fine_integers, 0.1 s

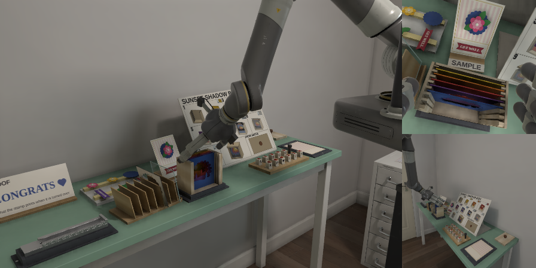R 404 462 154, 68 20 -70, 43 -89 17, 133, tips 0 -80 176, 30 77 178, 0 77 178, -30 78 178. Camera -643 906 538, 88 -38 -29, -39 -92 -1
40379,46213,15399,-27862,-7382,-12061,13347,0,-8011,17579,3034,7711,17849,0,7666,17848,-3034,7785,17780

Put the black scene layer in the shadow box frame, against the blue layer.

40367,46474,16178,-27740,-7611,-12032,13466,0,-8086,17581,3034,7759,17838,0,7714,17837,-3034,7813,17767
